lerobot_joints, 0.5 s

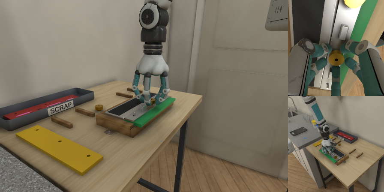R joints 20 44 122 0 15 -139, 446 -141 64, 0 0 -100, -49 87 0, 36, tips 0 -26 146, 25 -8 147, 16 21 147, -15 21 146, -25 -8 146. Torso joints 882. Base. Camera 367 396 258, 18 -93 -32, -98 -20 3
{"j1.pos": 20.2, "j2.pos": 43.6, "j3.pos": 121.9, "j4.pos": -0.4, "j5.pos": 14.6, "j6.pos": -139.5, "grip.pos": 23, "thumb_x.pos": 0.0, "thumb_y.pos": -25.8, "thumb_z.pos": 146.3, "index_x.pos": 24.6, "index_y.pos": -7.9, "index_z.pos": 146.9, "middle_x.pos": 15.5, "middle_y.pos": 21.1, "middle_z.pos": 146.8, "ring_x.pos": -15.4, "ring_y.pos": 21.0, "ring_z.pos": 146.4, "little_x.pos": -24.6, "little_y.pos": -8.2, "little_z.pos": 146.1, "t1.pos": 882.3, "forward.pos": 0.0, "left.pos": 0.0, "turn_left.pos": 0.0}

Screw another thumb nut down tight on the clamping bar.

{"j1.pos": 20.4, "j2.pos": 43.7, "j3.pos": 121.9, "j4.pos": 1.0, "j5.pos": 14.5, "j6.pos": -158.2, "grip.pos": 14, "thumb_x.pos": 0.0, "thumb_y.pos": -19.9, "thumb_z.pos": 144.3, "index_x.pos": 15.2, "index_y.pos": -4.4, "index_z.pos": 143.7, "middle_x.pos": 10.0, "middle_y.pos": 12.8, "middle_z.pos": 143.7, "ring_x.pos": -10.1, "ring_y.pos": 13.8, "ring_z.pos": 143.7, "little_x.pos": -17.2, "little_y.pos": -5.1, "little_z.pos": 143.2, "t1.pos": 882.3, "forward.pos": 0.0, "left.pos": 0.0, "turn_left.pos": 0.0}
